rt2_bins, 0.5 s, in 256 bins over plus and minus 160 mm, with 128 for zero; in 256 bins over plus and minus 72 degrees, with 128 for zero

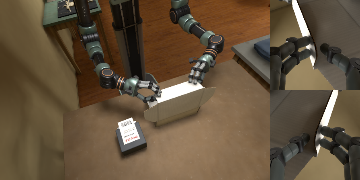R 544 -108 210, 65 73 -20, -13 37 92, 16, tips 0 -17 147, 12 17 146, -12 15 147. L 557 73 210, 51 -83 -21, 19 35 -92, 15, tips 0 17 146, 12 -16 146, -12 -14 146. Base. Camera 856 -278 763, -56 14 -81, 38 92 -10

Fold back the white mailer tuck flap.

0 114 103 146 155 166 134 209 128 128 128 128 125 129 128 126 128 118 154 146 108 170 123 205 128 128 128 128 127 129 128 128 129 128 128 128
